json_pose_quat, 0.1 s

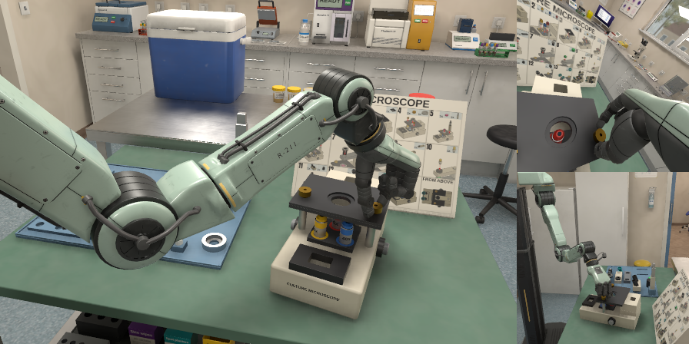R 420 -607 169, 1 -1 -100, 43 -90 2, 14, tips 13 33 149, 28 78 150, 8 54 84, -14 50 75. Camera -233 -367 561, 89 -2 -45, -1 -100 3
{"arm": {"position": [0.420, -0.607, 0.169], "rotation": [0.008, 0.975, 0.220, 0.003], "gripper": 0.014, "thumb": [0.013, 0.033, 0.149], "index": [0.028, 0.078, 0.150], "middle": [0.008, 0.054, 0.084], "ring": [-0.014, 0.050, 0.075]}}

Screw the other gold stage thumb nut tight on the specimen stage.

{"arm": {"gripper": 0.001, "thumb": [0.002, 0.042, 0.148], "index": [0.038, 0.070, 0.149], "middle": [0.008, 0.054, 0.083]}}
